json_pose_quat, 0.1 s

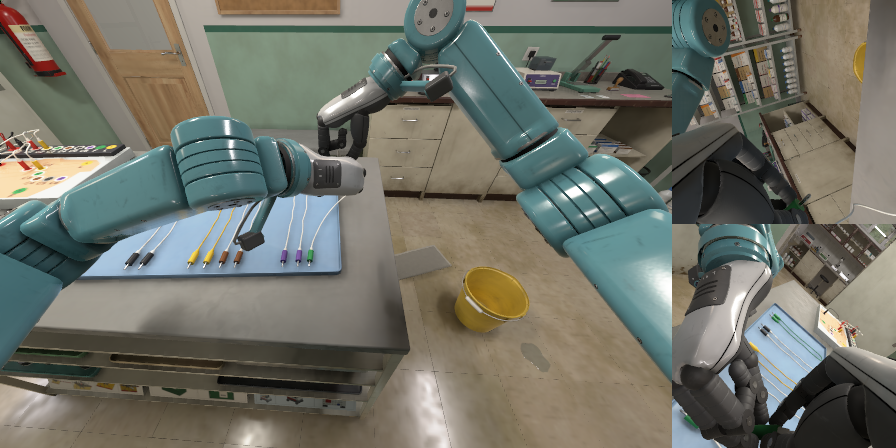R 563 -3 192, -2 8 -100, 5 100 7, 0, tips 15 36 124, 17 57 125, 6 45 63. L 546 -2 177, 86 0 -50, 0 100 0, 2, tips 15 -36 124, 16 -60 126, 7 -45 63. Base. Head 0 43. Camera 202 0 389, 73 0 -68, 0 -100 0
{"right": {"position": [0.563, -0.003, 0.192], "rotation": [0.010, -0.023, -0.999, -0.038], "gripper": 0.000, "thumb": [0.015, 0.036, 0.124], "index": [0.017, 0.057, 0.125], "middle": [0.006, 0.045, 0.063]}, "left": {"position": [0.546, -0.002, 0.177], "rotation": [0.498, -0.002, 0.867, -0.002], "gripper": 0.002, "thumb": [0.015, -0.036, 0.124], "index": [0.016, -0.060, 0.126], "middle": [0.007, -0.045, 0.063]}, "base": [0.000, 0.000, 0.000], "head": [0.001, 0.751]}

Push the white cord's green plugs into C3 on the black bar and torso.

{"right": {"position": [0.563, -0.004, 0.192], "thumb": [0.017, 0.050, 0.119], "index": [0.019, 0.042, 0.120]}, "left": {"position": [0.547, -0.002, 0.177], "gripper": 0.005, "thumb": [0.015, -0.033, 0.124], "index": [0.016, -0.062, 0.126], "middle": [0.006, -0.045, 0.062]}, "head": [0.003, 0.749]}
